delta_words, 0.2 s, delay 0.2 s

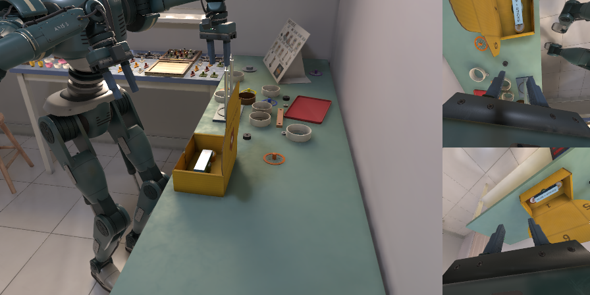R -257 358 894, 36 90 -24, 55 0 83, 50. L -7 352 1136, 6 100 -4, -83 7 55, 46. Base. Camera 1415, 0 51 86, 100 0 0

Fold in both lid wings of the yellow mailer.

R left 1 near 1 tipaway 0 L left 1 near 1 tipaway 0 B499462546
